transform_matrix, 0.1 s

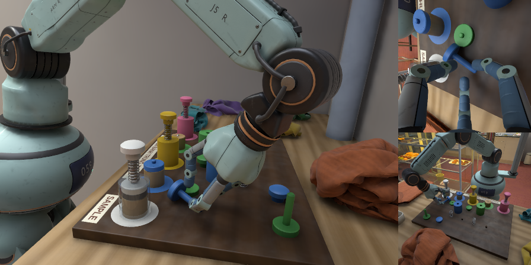R 385 -283 59, -44 36 -82, 64 -51 -57, 28, tips 0 -22 146, 20 11 147, -19 11 147. Base. Camera 368 -687 297, 3 95 -31, 100 -2 4
matrix: 0.626 0.641 -0.444 0.385 0.780 -0.509 0.365 -0.283 0.008 -0.574 -0.819 0.059; gripper: 0.028; thumb: 0.000 -0.022 0.146; index: 0.020 0.011 0.147; middle: -0.019 0.011 0.147
base: 0.000 0.000 0.000

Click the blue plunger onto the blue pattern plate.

matrix: 0.626 0.614 -0.481 0.386 0.780 -0.491 0.389 -0.283 0.003 -0.619 -0.786 0.060; gripper: 0.029; thumb: 0.000 -0.022 0.147; middle: -0.020 0.011 0.146
